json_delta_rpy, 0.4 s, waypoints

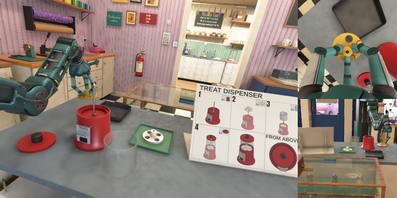R 675 -232 134, 13 -25 -96, -99 1 -14, 22, tips 0 -19 151, 17 10 151, -16 9 151. Base. Camera -132 -304 410, 89 -28 -35, -26 -96 12

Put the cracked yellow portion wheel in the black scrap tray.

{"arm": {"position": {"x": 0.0, "y": 0.0, "z": -26.0}, "grip": 0.04, "thumb": {"thumb_x": 0.0, "thumb_y": 14.9, "thumb_z": -7.0}, "index": {"index_x": -15.0, "index_y": -11.0, "index_z": -9.0}, "middle": {"middle_x": 15.0, "middle_y": -13.0, "middle_z": -10.0}}, "base": {"forward": 0.0, "left": 0.0, "turn_left": 0.1}}
